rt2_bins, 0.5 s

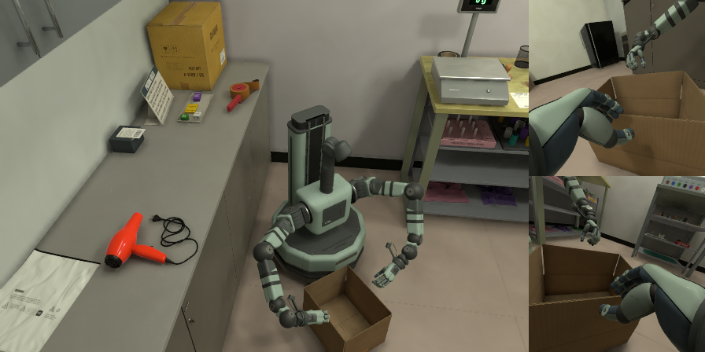R 481 -333 286, -33 52 -79, 64 74 22, 30, tips 13 18 105, 18 60 105, 3 60 105, -11 61 102. L 469 -5 283, -39 -53 -75, -63 75 -20, 29, tips 13 -18 104, 17 -60 106, 4 -60 105, -11 -61 102. Base. Camera 1232 -957 1895, -68 35 -64, 49 87 -4

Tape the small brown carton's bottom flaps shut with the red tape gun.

0 124 138 133 90 93 173 160 128 128 128 128 128 128 128 128 128 128 128 128 128 119 134 164 87 80 161 128 128 128 128 128 128 128 128 128 128 128 128 128 128 128
